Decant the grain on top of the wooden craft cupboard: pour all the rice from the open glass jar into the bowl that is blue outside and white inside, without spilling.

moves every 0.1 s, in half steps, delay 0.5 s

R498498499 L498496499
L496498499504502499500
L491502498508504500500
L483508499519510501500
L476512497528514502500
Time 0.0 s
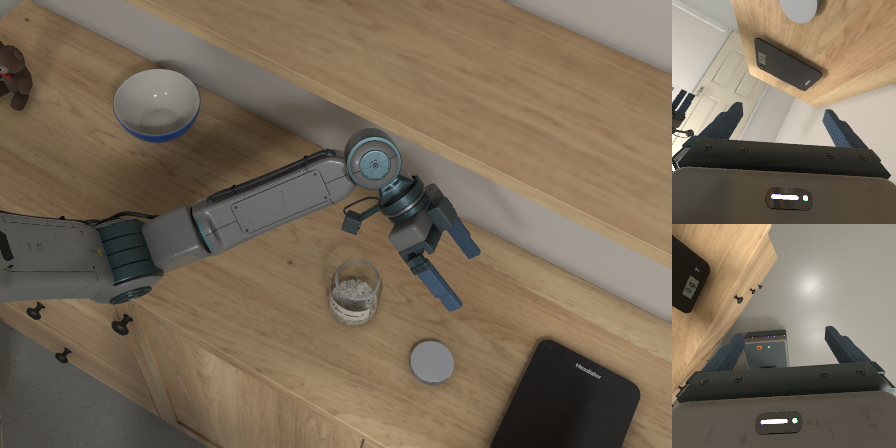C559 R596741259500600500526500403110e515720236 L562748377564558449536535586110e443740376

L468516497536520502500
L465518496540522501500
L461518497542522500500
L461516497542522500500
L462516499542522502500
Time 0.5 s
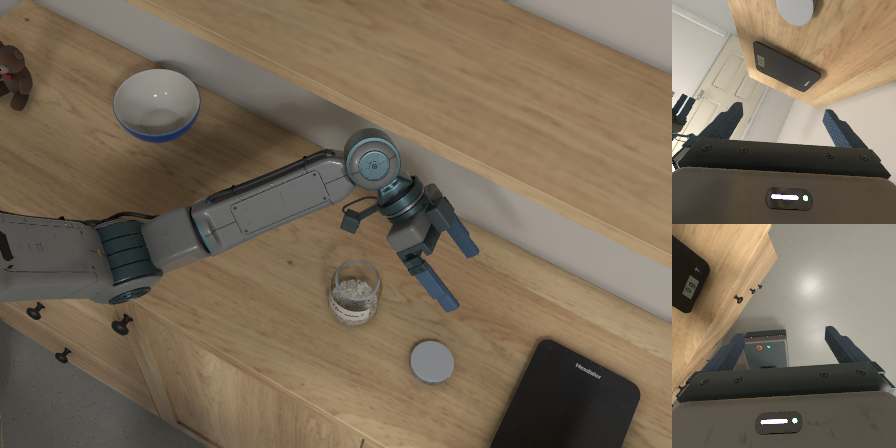C559 R596741259500600500526500403110e515720237 L561749377563560451538532587110e443740376

L461518497542522502500
L461516497542522502500
L460516498542522502500
L460516498542522502500
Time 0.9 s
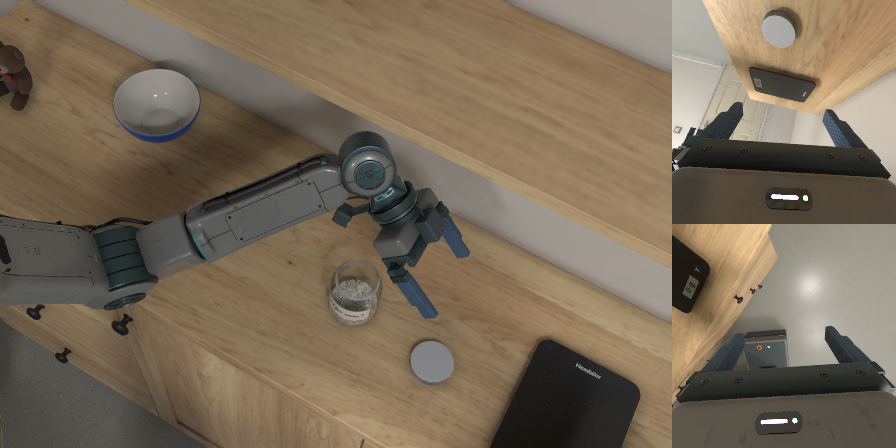C559 R596741259500600500526500403110e515720237 L556753377557570458548513587110e441741374

L460514498542522502500
L460514498542522500500
L460514498542522502500
L460514497542522502500
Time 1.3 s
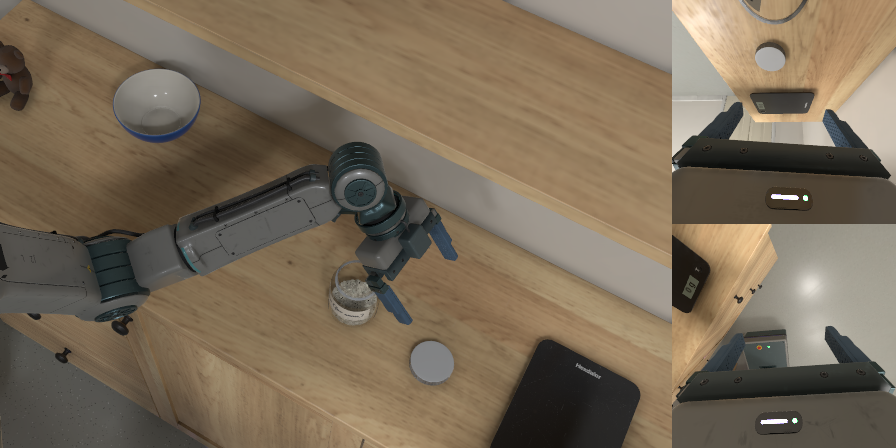C559 R596741259500600500526500403110e515720237 L549756377552580470559492580110e439744371

L460512499542522502500
L460512499542524502500
L462512499542524500500
L462514499542522500500
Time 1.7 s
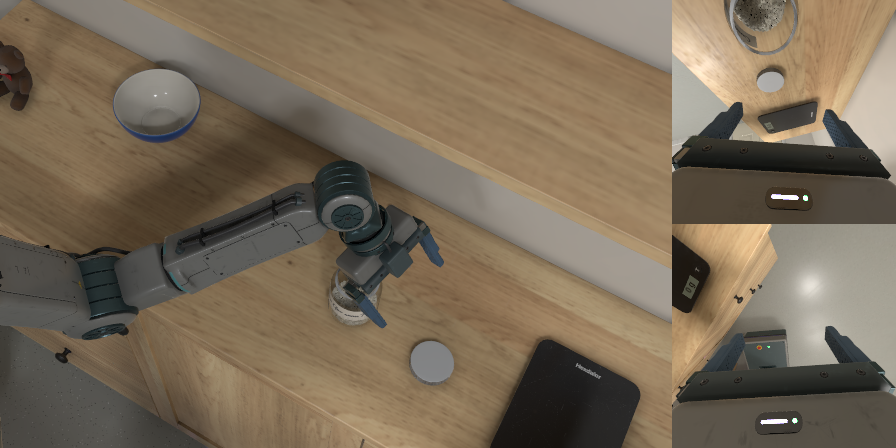C559 R596741259500600500526500403110e515720237 L543759377548586484569474568110e435747366

L461512497542522500500
L462512499542522502500
L462512499542522502500
L465512500542522502500
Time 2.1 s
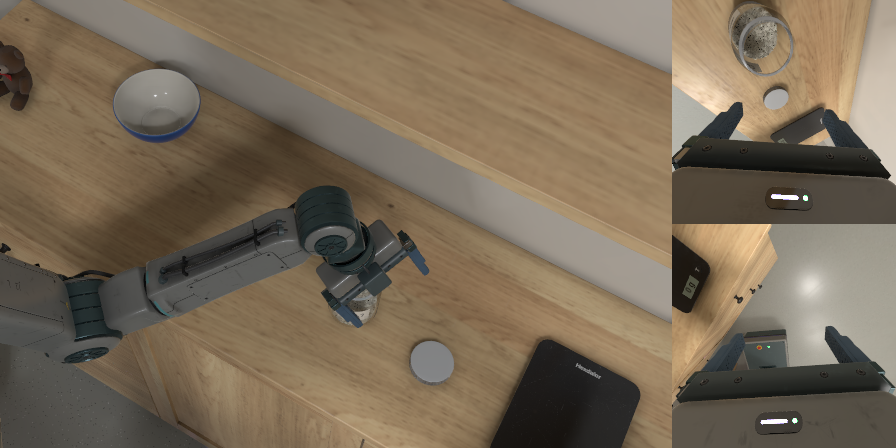C559 R596741259500600500526500403110e515719237 L536761377547589499577460550110e430751359

L465510500542522500500
L466510500542522500500
L466510500542522502500
R498496499 L468510499542522502500
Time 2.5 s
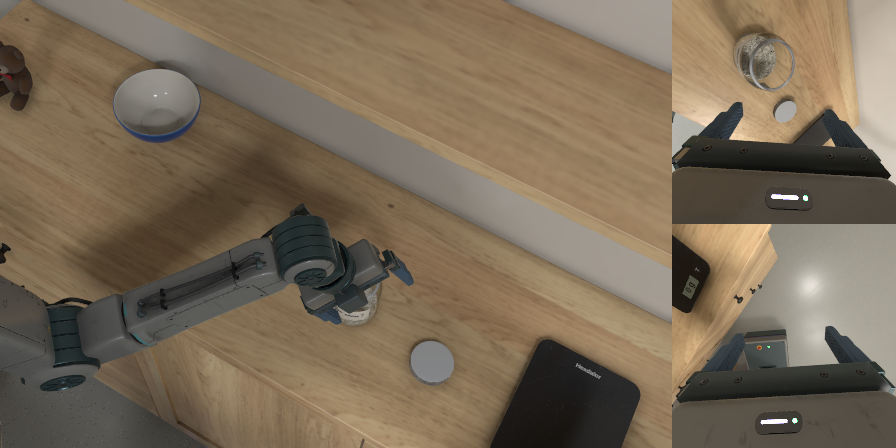C559 R596741259500600500526500403110e515719237 L530764376547587515582451528110e424754350

L469510501542522502500
L471510502542522500500
L471512502542522500500
L473512502542522500500
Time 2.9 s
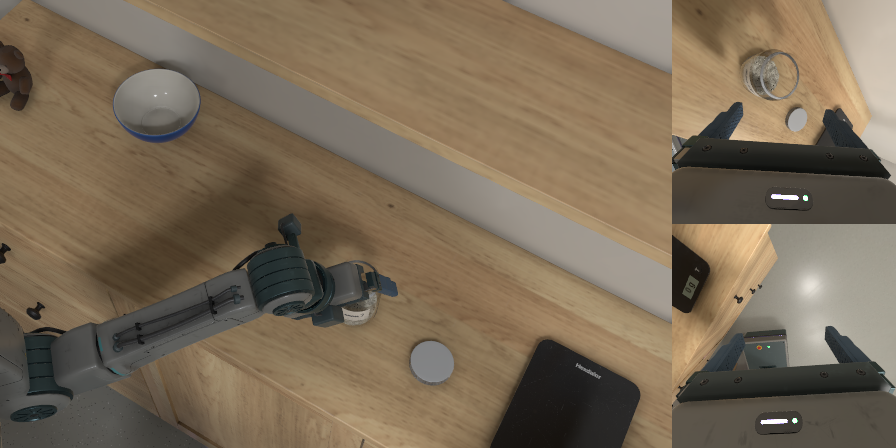C559 R596741259500600500526500403110e515719237 L524766377550582529585447504110e416756341

L473512502542522500500
L478510502542522500500
L478512504542522500500
L481512506542522500500
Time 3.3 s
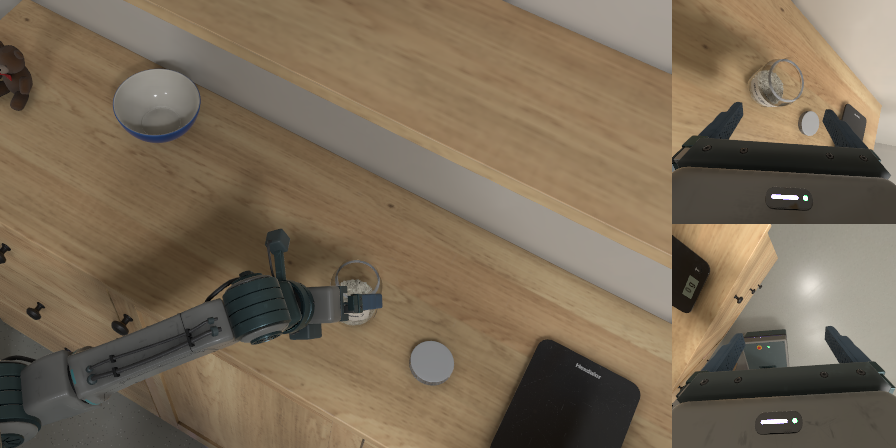C559 R596741258500600500526500403110e515719237 L519768377553574542584450480110e407757331

L483512505542522500500
L485512505542522500500
L485512505542522502500
L487514506544522501500
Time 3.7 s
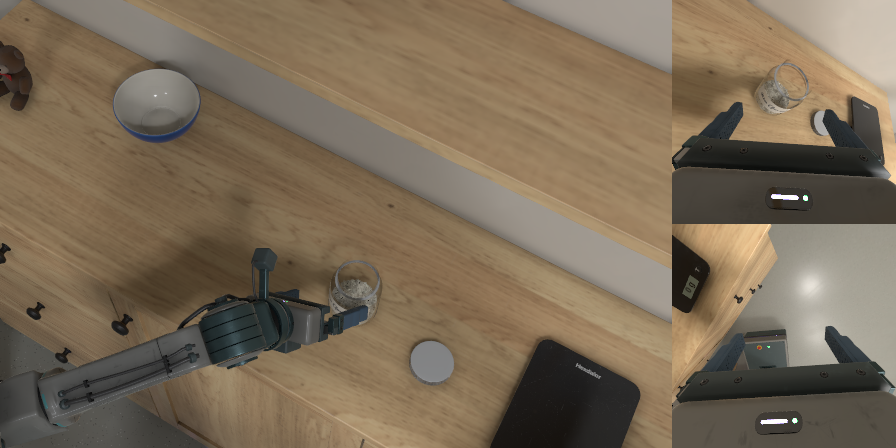C559 R596741258500600500526500403110e515719237 L515771377559562551580458458110e398757325

L490514507542522500500
L493514506540522501500
L495512506534520500500
L497510505527514500500
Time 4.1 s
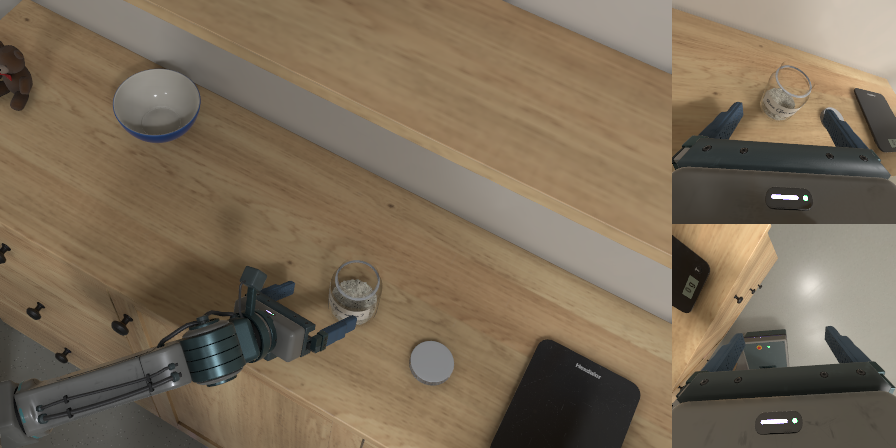C559 R596741258500600500526500403110e515719237 L513773378566549556574471439110e389755322

L497506505519510501500
L498504501513506500500
L498500501
hold
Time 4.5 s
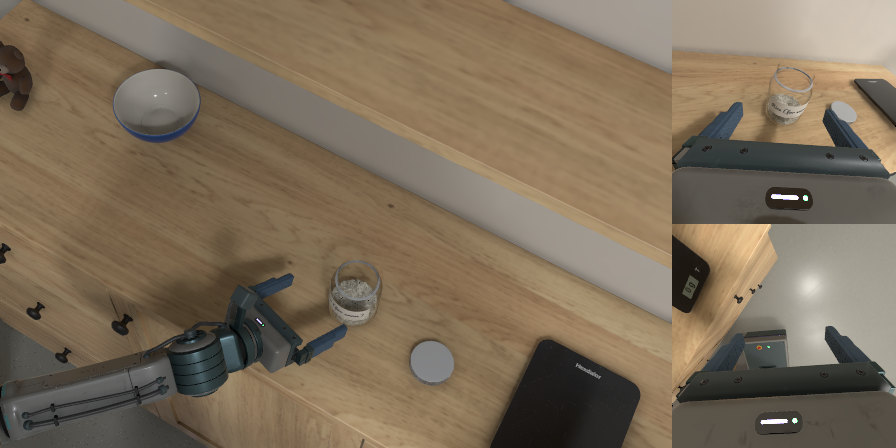C559 R596741258500600500526500403110e515719237 L511776379573535558565489425110e383754323

hold
hold
hold
hold
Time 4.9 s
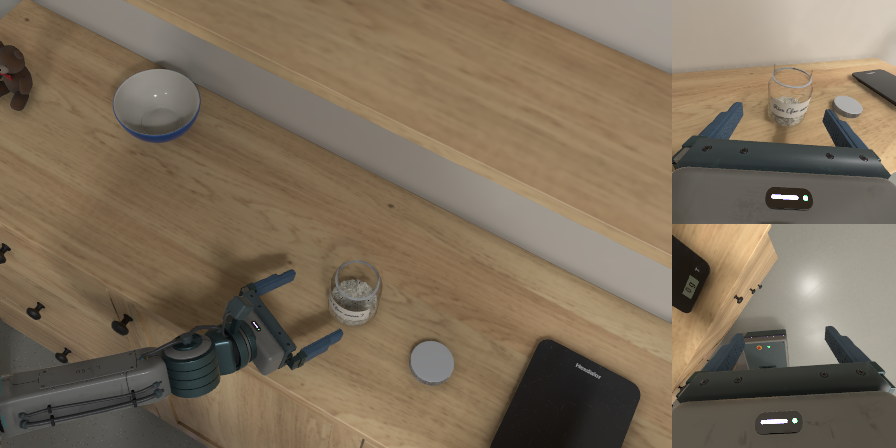C559 R596741259500600500526500403110e515719237 L511777380577528557559500419110e381754326

L496496499
hold
hold
L498496499
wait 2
L501498502
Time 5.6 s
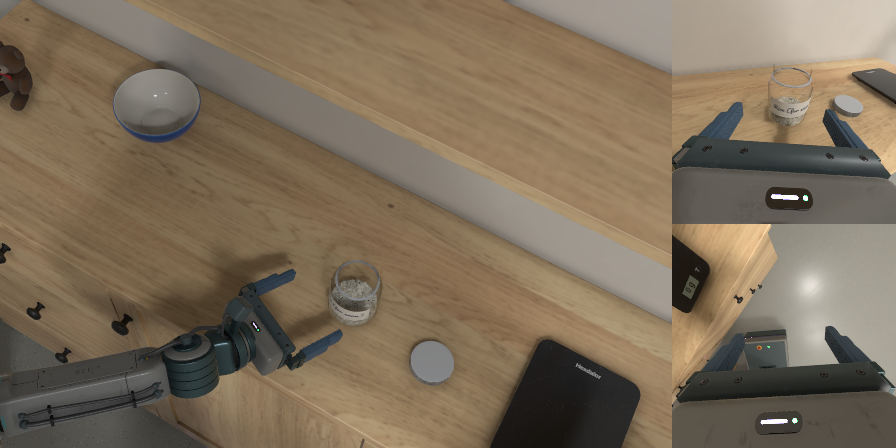C559 R596741258500600500526500403110e515719237 L511777380578528557559500419110e381754326

L512502507
L529508514
L554518528499500498500
L575526540
L581528547
L575524547
L555518538
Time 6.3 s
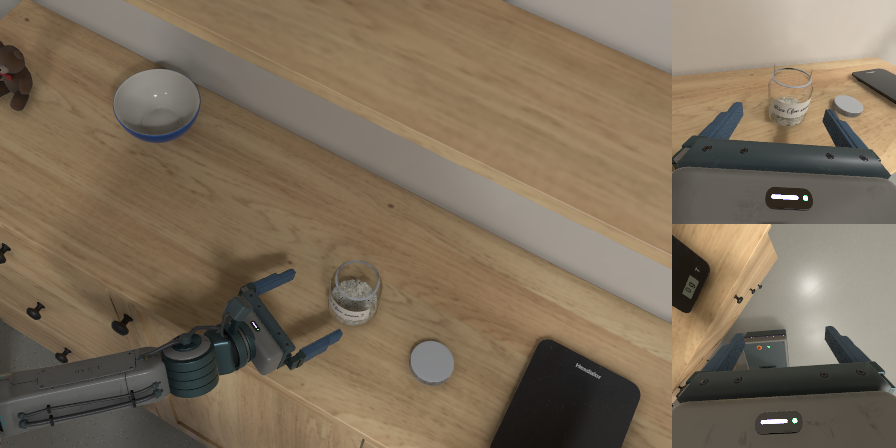C559 R596741258500600500526500403110e515719237 L511777381578528557559500419110e381754326

L537510526498500501460
L519504513500500500460
L508500506500500500460
hold
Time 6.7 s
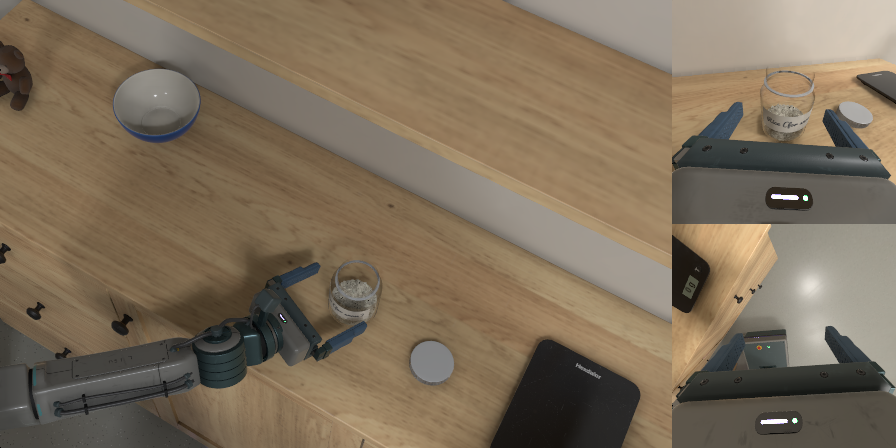C559 R596741258500600500526500403110e515719237 L522782386578527557559500419110e392756332

hold
L500498500500500500460
L498498499500500500460
L498498499500500500490
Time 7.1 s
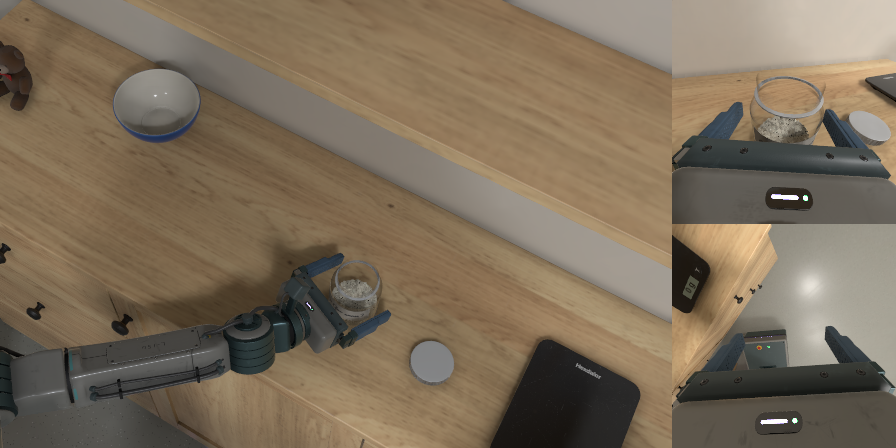C559 R596741259500600500526500403110e515719237 L530784392578527557559499419110e401757337

L498498499500500500490
L498498499500500500490
hold
hold
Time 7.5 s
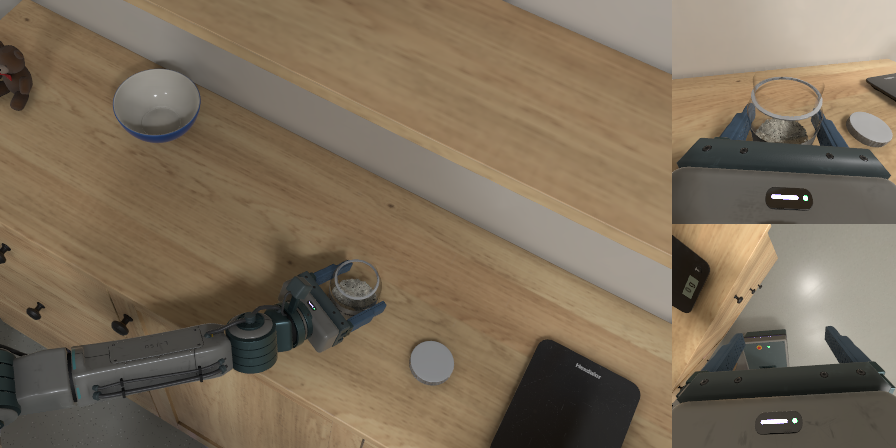C559 R596741258500600500526500403110e515719237 L531784392578527557559500419077e401757337

hold
L498484501
L493466506498498499500
L484442522493490498500
L469430536487482498500
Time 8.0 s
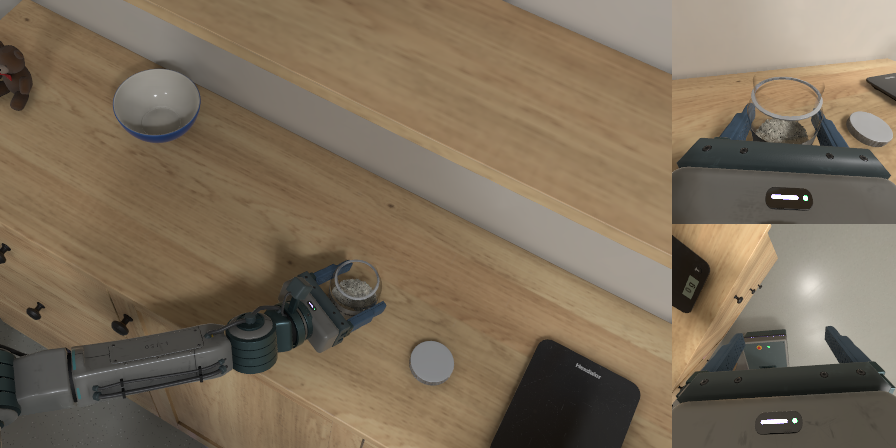C559 R596741258500600500526500403110e515719237 L531784392578527557559500419077e401757337

L452428556482474497500
L440436570477468494500
L434448578475464493500
L432460581474462491500
L434470578474462489500
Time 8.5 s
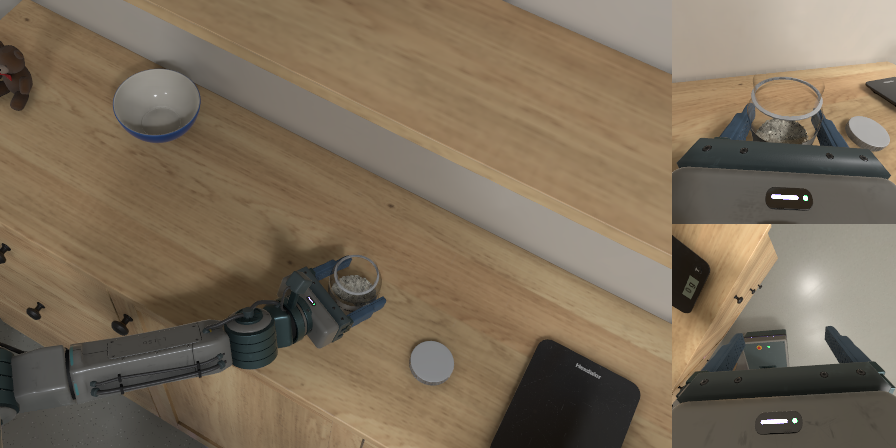C559 R596741259500600500526500403110e515719237 L530781393577528558560499420077e400757338

L433476576476462488500
L434478574475462487500
L434482574475462487500
L436484573476462484500
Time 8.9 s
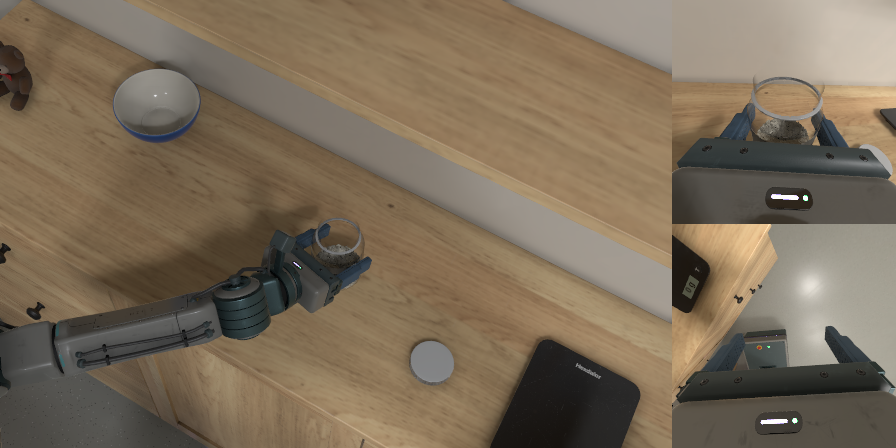C559 R596741258500600500526500403110e515719237 L521770404567534566572488432077e396756347

L438488571478462484500
L438490571480462481500
L439490568480462481500
L439490568481462479500
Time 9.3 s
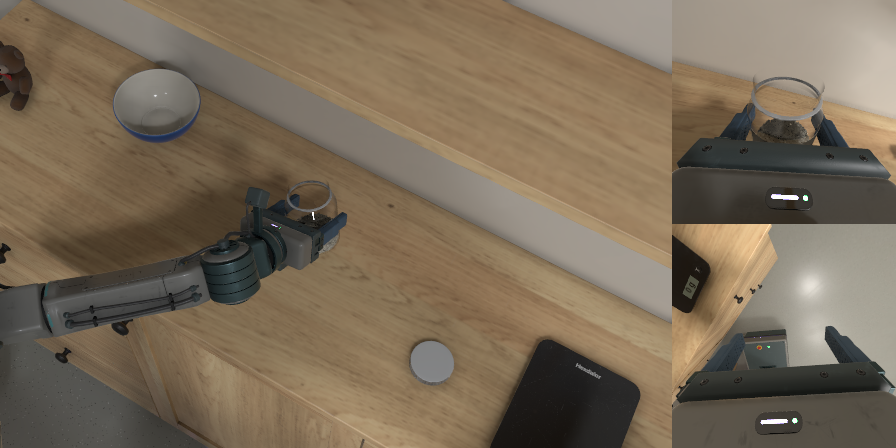C559 R596741259500600500526500403110e515719237 L510766417554541573584474452077e392752359

L439490568481462479500
L437492569483462478500
L437492569485462477500
L437492569487462477500
